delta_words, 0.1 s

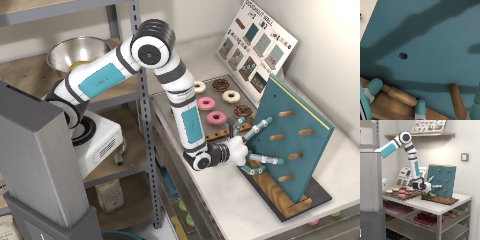R 238 1031 1023, 86 29 42, 33 30 -90, 158, tips 0 -118 127, 111 -36 130, 69 94 129, -40 55 147, -64 -21 146. Base. Camera 1146, -2 66 75, 100 3 0

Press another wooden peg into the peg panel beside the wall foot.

R left 2 down 3 tipaway 0 close 1i501500499m500500500r496502499l499501501 B500500500
